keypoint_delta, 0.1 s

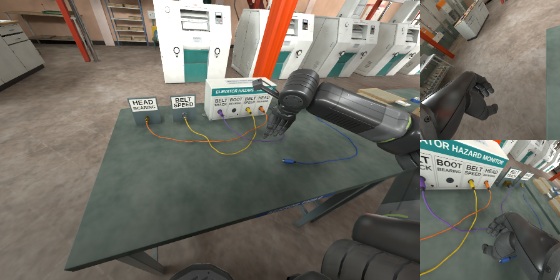R 241 329 410, -13 99 -4, 57 11 82, 26, tips 15 26 125, 21 67 125, 4 67 125, -12 68 122, -27 70 109. L -429 213 154, 2 100 2, 84 -1 -54, 26, tips 15 -26 124, 21 -68 125, 4 -67 125, -12 -68 121, -28 -70 109. Base. Head -24 34. Camera 412, 4 68 73, 100 -7 0

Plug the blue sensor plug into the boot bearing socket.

R528505476511502497504499512t500500500i500499500m500500500r500500500l500500500 L500500500504500497496500502t500500500i500500500m500500500r500500500l500499500 B500500500
